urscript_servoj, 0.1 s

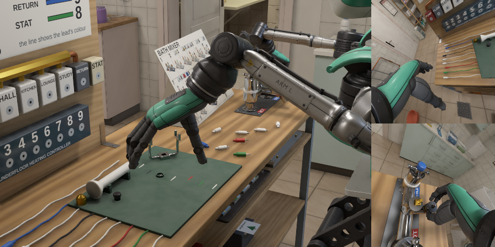R joints 76 59 -65 60 42 -106 108, 501 -597 106, 0 0 -100, -44 -90 0, 31, tips 14 24 124, 23 70 126, 6 70 125, -9 41 57, -22 41 51. L joints 101 121 -68 130 83 -82 36, 313 494 273, 1 0 -100, -88 -47 -1, 96, tips 15 12 123, 21 -106 124, 4 -106 125, -13 -107 122, -28 -104 102. Torso joints 270. Base. Camera -103 1175 648, 46 -81 -36, -87 -49 0
servoj([1.3326, 1.0300, -1.1293, 1.0418, 0.7379, -1.8545, 1.8895]) # right
rq_move(173) # right
set_thumb([0.014, 0.024, 0.124]) # right
set_index([0.023, 0.070, 0.126]) # right
set_middle([0.006, 0.070, 0.125]) # right
set_ring([-0.009, 0.041, 0.057]) # right
set_little([-0.022, 0.041, 0.051]) # right
servoj([1.7613, 2.1182, -1.1916, 2.2612, 1.4432, -1.4238, 0.6335]) # left
rq_move(0) # left
set_thumb([0.015, 0.012, 0.123]) # left
set_index([0.021, -0.106, 0.124]) # left
set_middle([0.004, -0.106, 0.125]) # left
set_ring([-0.013, -0.107, 0.122]) # left
set_little([-0.028, -0.104, 0.102]) # left
set_torso([0.270])
set_base([0.000, 0.000, 0.0000])

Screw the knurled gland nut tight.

servoj([1.2632, 1.2218, -1.1376, 1.3201, 0.7893, -1.6396, 1.6459]) # right
rq_move(159) # right
set_thumb([0.014, 0.021, 0.124]) # right
set_index([0.023, 0.073, 0.126]) # right
set_middle([0.006, 0.072, 0.125]) # right
set_ring([-0.010, 0.041, 0.057]) # right
set_little([-0.022, 0.040, 0.051]) # right
servoj([1.7632, 2.1189, -1.1885, 2.2610, 1.4457, -1.4265, 0.6320]) # left
